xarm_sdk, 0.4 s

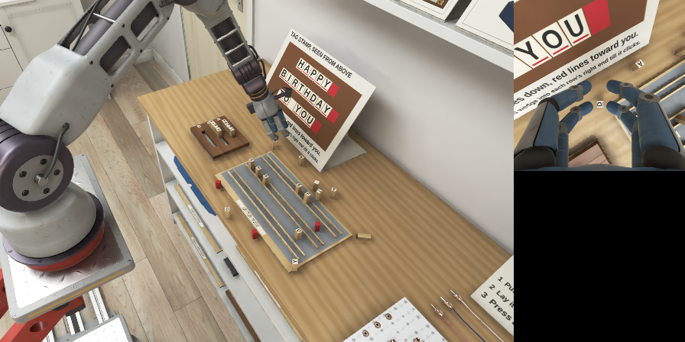R 857 183 76, 38 -22 -90, -51 -86 0, 21, tips 18 -18 147, 18 19 147, -18 19 147, -18 -18 147. Base. Camera 294 -554 834, 38 59 -72, 85 -53 1
arm.set_servo_cartesian([856.5, 182.9, 75.8, 179.8, -26.0, -30.5])
arm.set_gripper_position(140)
arm.move_thumb(18.4, -18.3, 146.7)
arm.move_index(18.4, 18.5, 146.6)
arm.move_middle(-18.4, 18.6, 146.8)
arm.move_ring(-18.4, -18.3, 146.7)
base.move(0.0, 0.0, 0.0)

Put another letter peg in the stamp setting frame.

arm.set_servo_cartesian([856.4, 183.2, 71.2, 179.7, -25.8, -30.3])
arm.set_gripper_position(139)
arm.move_thumb(18.4, -18.2, 147.2)
arm.move_index(18.4, 19.1, 146.8)
arm.move_middle(-18.4, 18.7, 146.9)
arm.move_ring(-18.4, -18.0, 147.0)
base.move(0.1, 0.0, 0.0)
